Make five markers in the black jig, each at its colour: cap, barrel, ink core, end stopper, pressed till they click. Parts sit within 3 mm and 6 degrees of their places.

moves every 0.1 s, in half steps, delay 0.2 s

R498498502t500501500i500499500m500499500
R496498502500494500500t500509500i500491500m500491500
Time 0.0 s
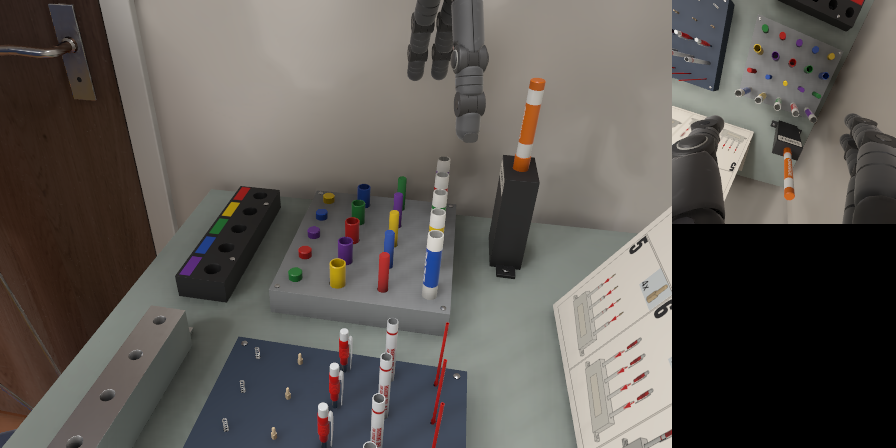C533 R531553400500600501491499600152t500408677i515590678m485590678e470439311

R490500500500486500500t500512500i500488500m500488500
R484504498500480500500t500511499i500489499m500489499
R480506498500476500500t500508499i500490499m500490499
R476510496500474500500t500506500i500489500m500489500
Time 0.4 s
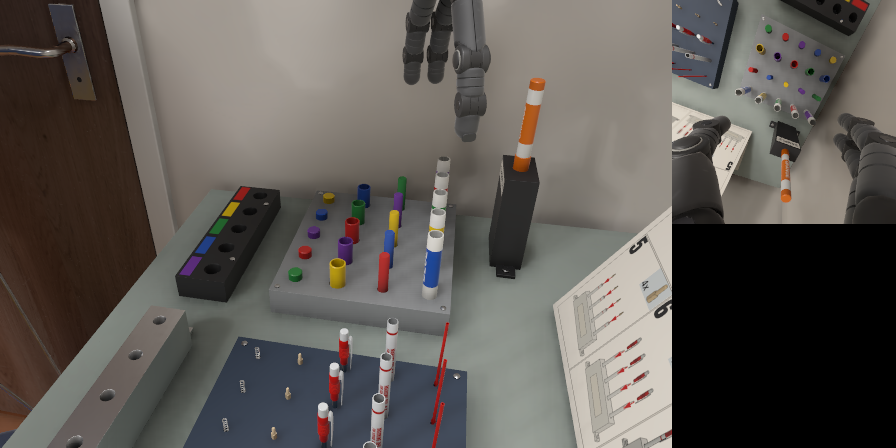C533 R530553400499600501485499599138t500419677i515579679m485579679e470439310

R474512494500472502500t500506500i500488500m500488500
R470514494500468502500t500506500i500488500m500488500
R466514496500466502500t500507500i500488500m500488500e494494492
R464516494500464500500t500508500i500488500m500488500
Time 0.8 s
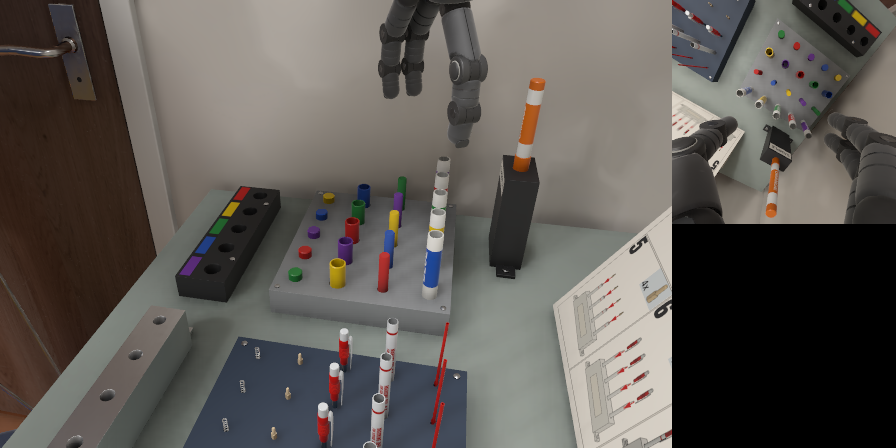C533 R525556398499600501466499594116t500427677i515565678m485565678e469438308

R464518494500462500500t500509500i500488500m500488500
R466520494500460502500t500509500i500488500m500488500
R468520494500460502500t500509500i500488500m500488500
R472520494500460502500t500510500i500488500m500488500e498498498
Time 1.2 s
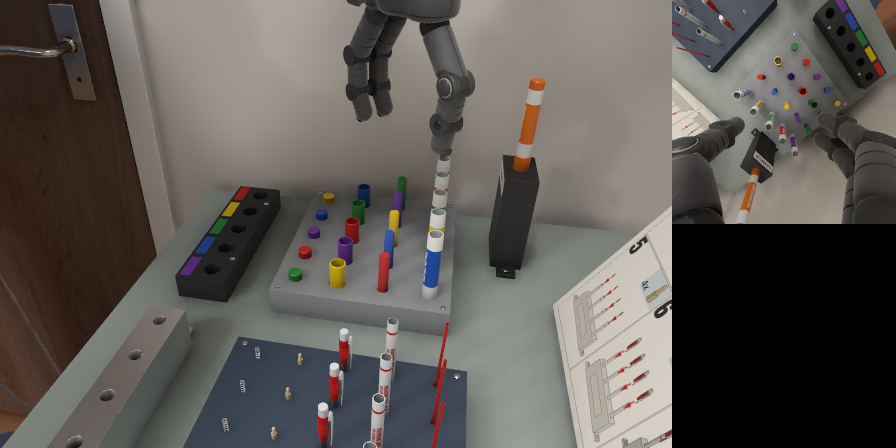C533 R518560397498600500442499581091t500437677i515551678m485551678e467437306

R472520494500460502500t500510500i500488500m500488500e498496500
R474520496500460502500t500511500i500488500m500488500
R474520496500460502500t500512500i500488500m500488500
R476522496500460502500t500512500i500490500m500490500
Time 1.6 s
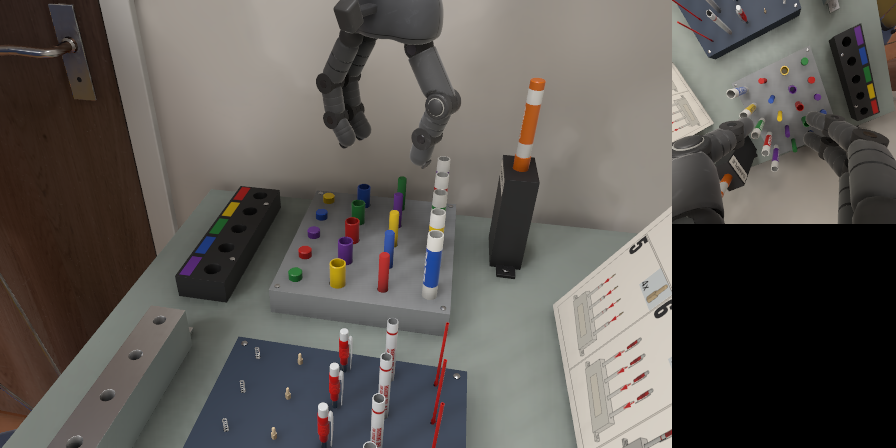C533 R513565395497600500420498560064t500449677i515536678m485536678e466435305

R476522498500460502500t500512500i500495500m500495500
R480522498500460500500t500512500i500496500m500496500e500500508
R482522498500462500500t500512500i500498500m500498500e500500508
R482524498500464500500t500510497i500490498m500490498e504502506
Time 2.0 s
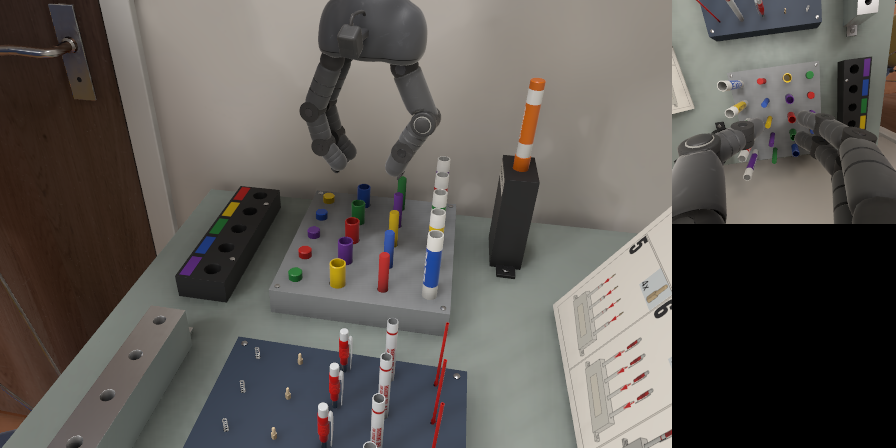C533 R508570394496600499406497535039t500464677i515526678m485526678e466435305

R484522498500466502500t500503500i500499500m500499500e506506506
R486524498500466502500t500501500i500502500m500502500e512518500
R488526500500468502500t500500501i500504501m500504501e522536490
R490526500500472500500e524536490
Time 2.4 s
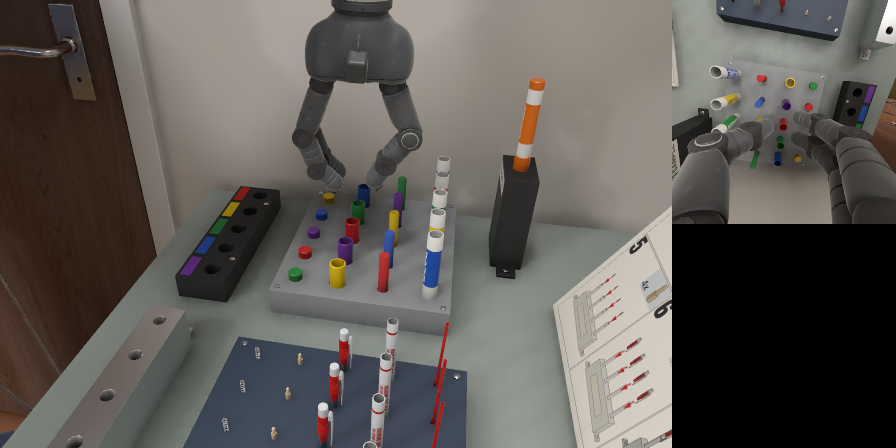C533 R505575393496600498400496509024t500474676i515521677m485521677e466435306

R494524500500474500500
R494518502500480500500
R494514502500484500500
R496512502
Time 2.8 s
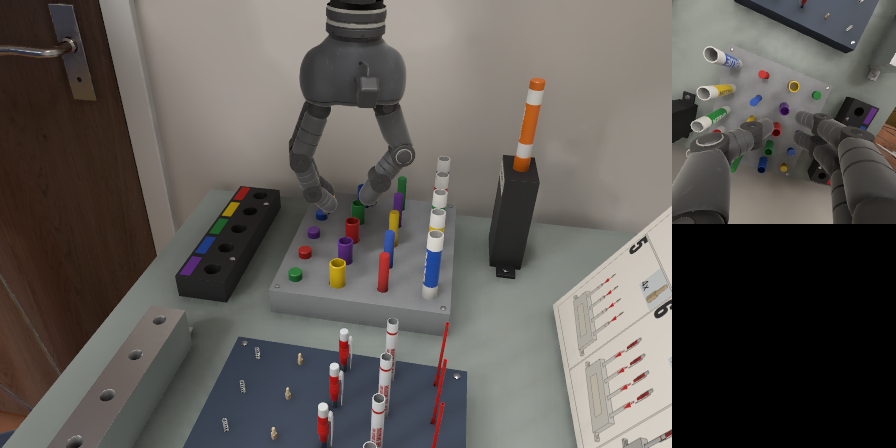C533 R504581392496600497401496488027t500475676i515524678m485524678e470440305

R498508500500496500500
R498504500
R498500502
hold
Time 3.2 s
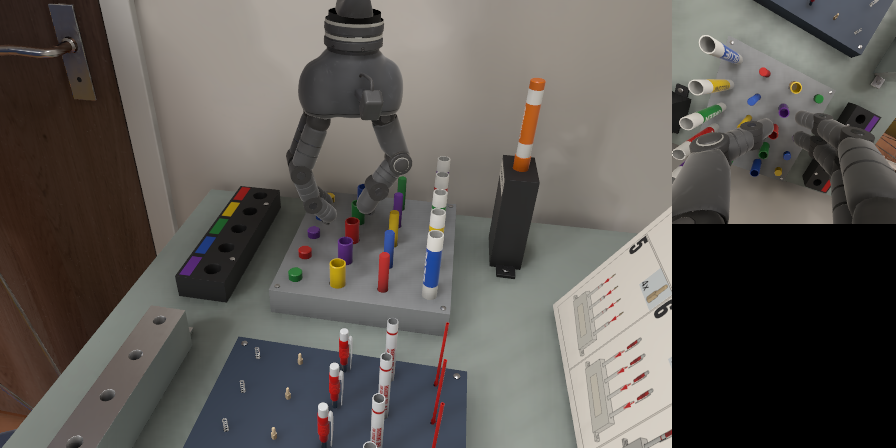C533 R503584392496600497402495482027t500475676i515524678m485524678e471441306

R498498502
hold
hold
R498498502
hold
hold
R496496504
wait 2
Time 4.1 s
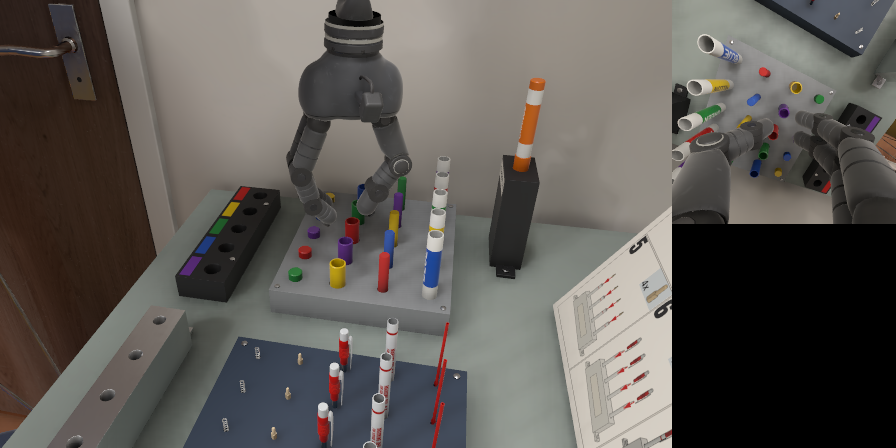C533 R503584392496600497402496482027t500475676i515524678m485524678e471442306

R498498502
R498510502
R496526502
R496540502
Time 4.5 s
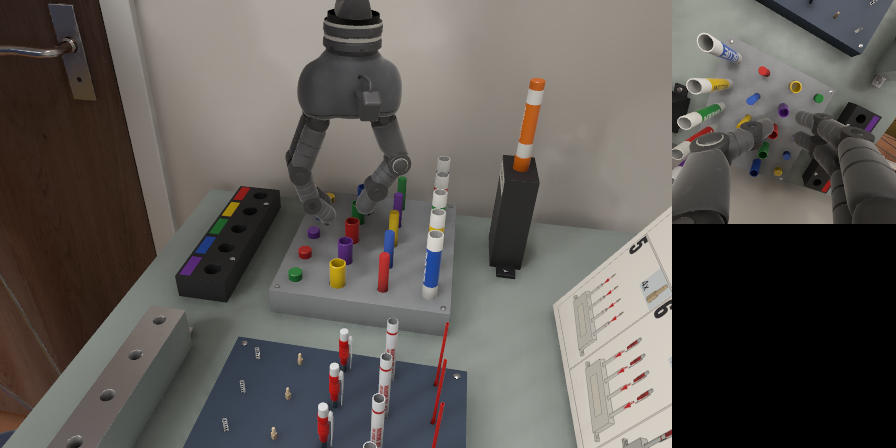C533 R503584393496600497402496482027t500475676i515524678m485524678e471442306

R496546502
R498538502
R498526502e518534494
R498512502e514532488
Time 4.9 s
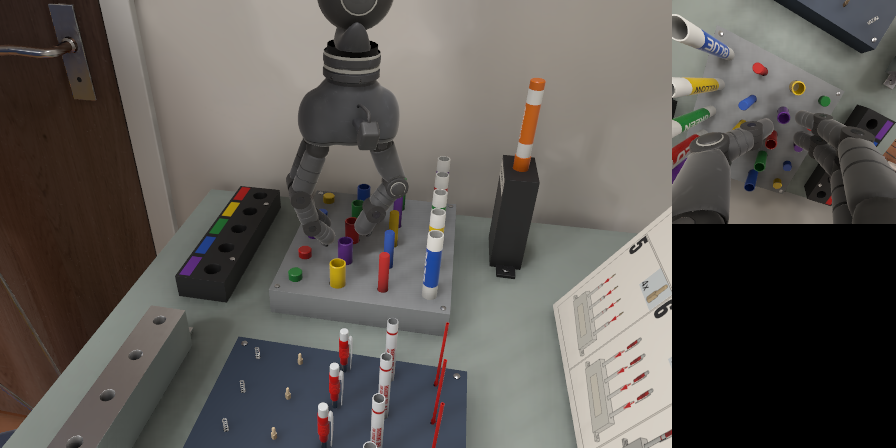C533 R503593393496600497402495483027t500475676i515524678m485524678e474447307

R498504500e512530486
Re508520490
hold
hold
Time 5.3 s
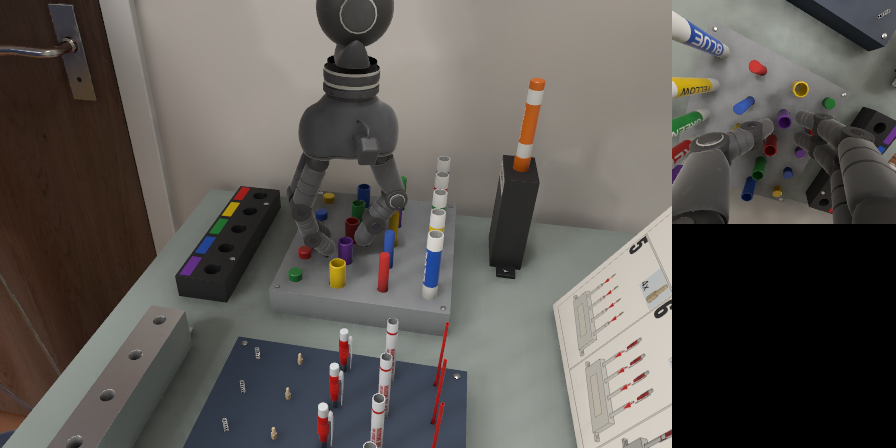C533 R503596393496600497402495482027t500475676i515524678m485524678e477452306

Rt500504500i500496500m500496500
Ri500495500m500495500
Rt500504500i500495500m500495500
R498498500t500504500i500495500m500495500
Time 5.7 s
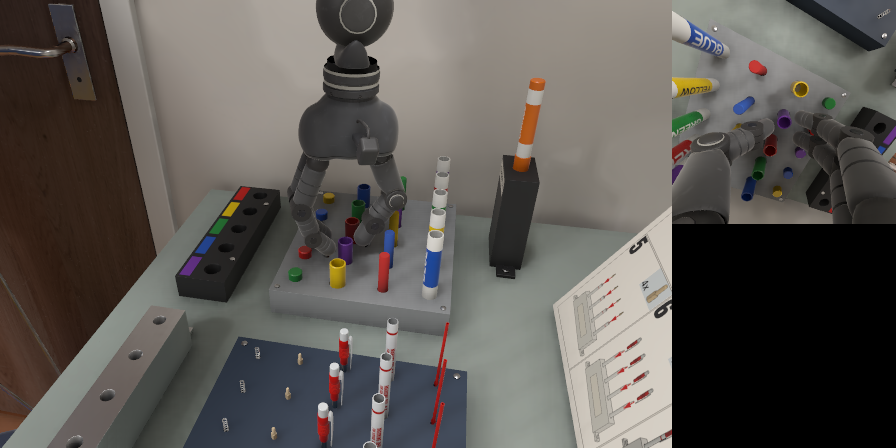C533 R503596393496600497402496482023t500477676i515522678m485522678e477453305

Rt500504500i500495500m500495500
R498498502t500504500i500495500m500495500
Rt500499500i500499500m500495500
Rm500495500
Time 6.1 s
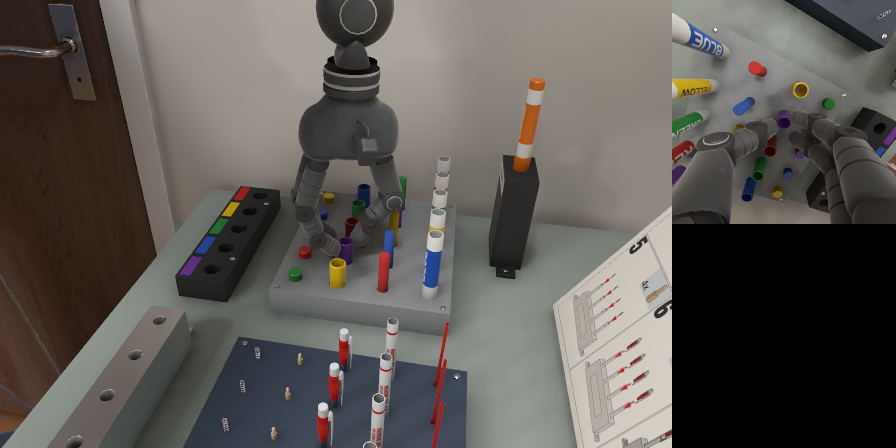C533 R503596392496600497402496483013t500481677i515517679m485516678e477453305

Rm500494500
Rm500494500
Rt500503499i500497499m500499499
Rt500506498i500494498m500499498
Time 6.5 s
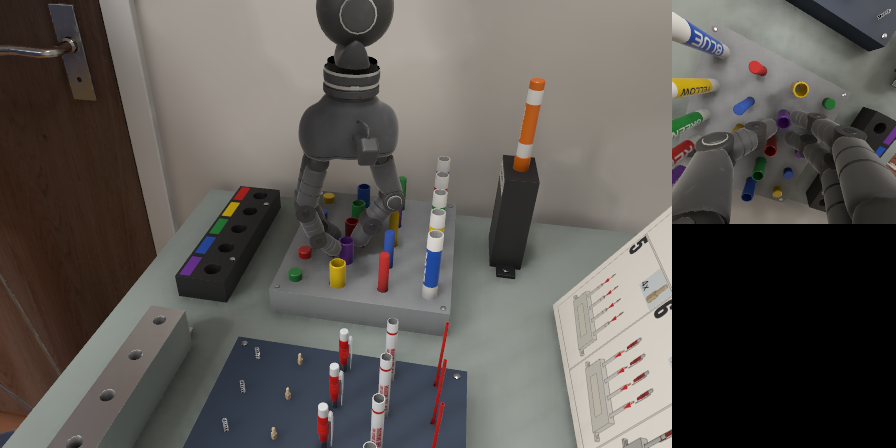C533 R503596393496600497402496482011t500480677i515517679m485510678e477453305

Rt500508497i500492497m500497497
hold
R498494502t500506498m500498499
R498478502
